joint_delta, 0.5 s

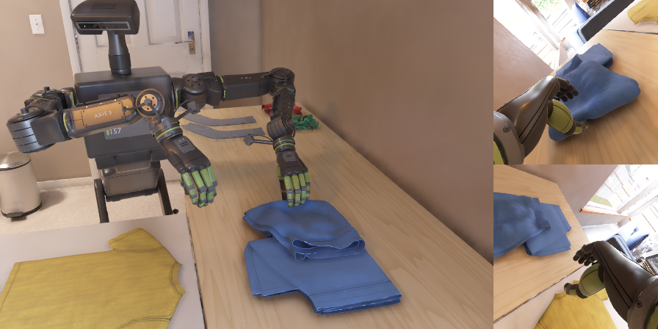R joints 95 7 -80 77 66 -73 45, 561 91 966, 3 2 -100, 89 46 3, 54, tips 15 13 125, 21 82 125, 4 83 125, -13 85 122, -28 87 109. L joints 55 92 -70 121 50 -29 42, 456 375 837, 27 -5 -96, -95 16 -27, 61, tips 15 -9 124, 21 -84 125, 4 -85 125, -12 -85 122, -27 -87 109. Torso joints 308. Base. Camera 1402 -104 1423, -85 32 -41, 36 93 -2

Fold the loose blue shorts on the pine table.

R510437452581417424749506t500495500i500502500m500501500r500500500l500500500 L550492578463754372280500t500501500i500500500m500500500r500500500l500500500 B500500500
